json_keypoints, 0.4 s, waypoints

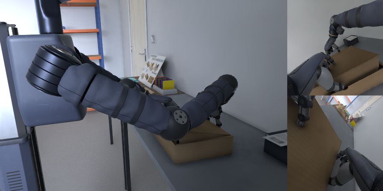R 647 -25 66, 17 0 -98, 2 100 0, 45, tips 15 6 125, 14 88 126, 6 44 66, -10 42 59, -21 41 54. L 455 -16 107, 33 -26 -91, -94 3 -35, 46, tips 16 -3 124, 15 -84 125, 7 -44 68, -10 -41 60, -21 -40 54. Base. Camera 136 -804 433, 25 94 -25, 96 -27 -4
{"right": {"points": [625.8, -24.7, 183.9, 645.9, -57.5, 65.7, 647.4, 7.7, 65.9], "thumb": [14.9, 5.8, 125.1], "index": [14.5, 88.4, 126.2], "middle": [6.1, 43.6, 66.3], "ring": [-9.8, 41.8, 59.0], "little": [-21.1, 40.8, 53.8]}, "left": {"points": [415.8, 14.2, 215.7, 424.5, -15.6, 95.2, 486.4, -17.3, 118.2], "thumb": [15.8, -3.0, 124.1], "index": [15.0, -83.9, 125.5], "middle": [6.7, -44.1, 68.0], "ring": [-10.1, -41.1, 60.1], "little": [-21.2, -40.0, 54.4]}, "base": [0.0, 0.0, 0.000]}

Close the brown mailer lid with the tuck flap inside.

{"right": {"points": [625.8, -25.0, 183.5, 645.9, -61.3, 65.3, 647.5, 11.0, 65.4], "thumb": [14.7, 0.3, 125.2], "index": [15.3, 92.8, 126.3], "middle": [6.1, 43.6, 69.4], "ring": [-9.7, 40.7, 62.0], "little": [-21.1, 40.0, 55.4]}, "left": {"points": [420.6, 13.7, 219.9, 417.9, -15.2, 98.5, 483.7, -16.7, 116.6], "thumb": [15.8, -1.8, 123.9], "index": [16.5, -85.1, 125.4], "middle": [6.7, -44.1, 66.8], "ring": [-10.1, -41.5, 58.9], "little": [-20.7, -40.0, 54.4]}}
